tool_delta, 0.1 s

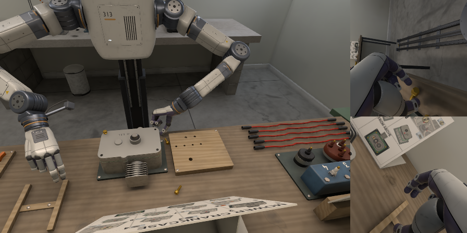R -348 499 333, 5 96 -29, 61 -26 -75, 57, tips 15 10 124, 24 83 125, 7 83 126, -10 40 66, -22 39 60. L -59 581 603, -28 86 -42, 83 0 -56, 14, tips 15 -26 124, 15 -67 125, 6 -44 74, -10 -40 66, -21 -40 59. Base. Camera 604, 2 63 77, 100 -3 0

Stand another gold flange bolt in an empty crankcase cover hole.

R500500501500500500501t500500500i500500500m500501499r500501499l500500499 L503500509500500500501t500500500i500500500m500500499r500500499l500500500 B500500500
